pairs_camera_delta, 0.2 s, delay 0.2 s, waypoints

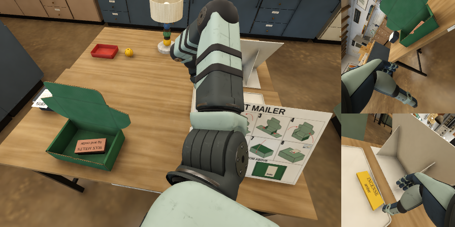R 166 -51 723, 22 52 83, 34 75 -56, 62, tips 13 2 105, 17 77 106, 3 77 105, -11 78 102. L -407 348 367, -11 57 81, 42 76 -49, 81, tips 13 11 103, 18 -89 104, 3 -89 105, -10 -90 102. Base. Head -61 53. Camera 666, 0 -60 -80

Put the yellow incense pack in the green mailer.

R: position x=+60 y=-2 z=+14 rotation rx=-0.1 ry=+10.3 rz=+13.4 grip=-1 thumb thumb_x=+0 thumb_y=+0 thumb_z=+0 index index_x=+0 index_y=+0 index_z=+0 middle middle_x=+0 middle_y=-1 middle_z=+0 ring ring_x=+0 ring_y=+0 ring_z=+0 | L: position x=-1 y=+0 z=+0 thumb thumb_x=+0 thumb_y=+0 thumb_z=+0 index index_x=+0 index_y=+0 index_z=+0 middle middle_x=+0 middle_y=+0 middle_z=+0 ring ring_x=+0 ring_y=+0 ring_z=+0 | base forward=+0 left=+0 turn_left=+0.1
